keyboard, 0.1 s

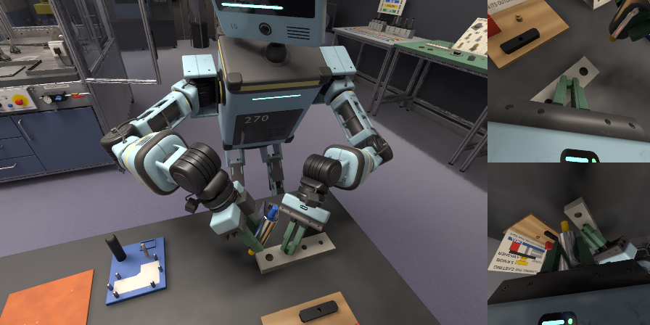R 30 441 296, 55 82 -15, 9 12 99, 31. L 112 523 327, -40 72 -57, -82 1 58, 10. Base. Camera 564, 0 62 79, 100 0 0

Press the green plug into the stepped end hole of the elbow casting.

R> x31 L> r6 x10
